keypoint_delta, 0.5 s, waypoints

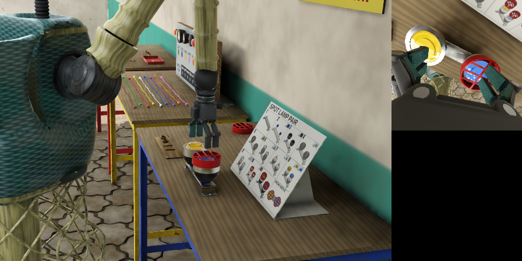R 46 601 1715, -1 100 0, 43 1 -90, 112. Base. Camera 751, 1 31 95, 100 -3 0

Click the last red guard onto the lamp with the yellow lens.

R500501498502499502499499500 B500500553
